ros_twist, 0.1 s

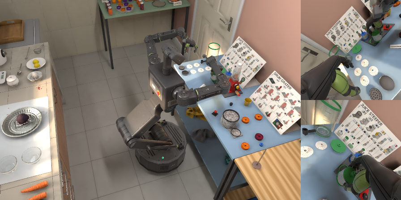R 541 35 112, -1 0 -100, 100 9 -1, 46, tips 15 16 124, 24 77 125, 6 77 125, -10 43 56, -22 42 51. L 451 313 205, 0 1 -100, -92 39 0, 71, tips 15 -4 125, 23 -90 125, 6 -90 125, -10 -40 66, -21 -39 60. Base. Camera -753 -1244 1569, 32 62 -72, 89 -45 0

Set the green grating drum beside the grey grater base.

right_twist: {linear: {x: 0.171, y: -0.024, z: -0.106}, angular: {x: 0.00, y: 0.00, z: 0.00}}
right_gripper: {position: 0.031}
right_thumb: {thumb_x: 0.000, thumb_y: 0.000, thumb_z: 0.000}
right_index: {index_x: 0.000, index_y: 0.000, index_z: 0.000}
right_middle: {middle_x: 0.000, middle_y: 0.000, middle_z: 0.000}
right_ring: {ring_x: 0.000, ring_y: 0.000, ring_z: 0.000}
right_little: {little_x: 0.000, little_y: 0.000, little_z: 0.000}
left_twist: {linear: {x: 0.000, y: 0.000, z: 0.000}, angular: {x: 0.00, y: 0.00, z: 0.00}}
left_gripper: {position: 0.071}
left_thumb: {thumb_x: 0.000, thumb_y: 0.000, thumb_z: 0.000}
left_index: {index_x: 0.000, index_y: 0.000, index_z: 0.000}
left_middle: {middle_x: 0.000, middle_y: 0.000, middle_z: 0.000}
left_ring: {ring_x: 0.000, ring_y: 0.000, ring_z: 0.000}
left_little: {little_x: 0.000, little_y: 0.000, little_z: 0.000}
cmd_vel: {linear: {x: 0.000, y: 0.000}, angular: {z: 0.00}}
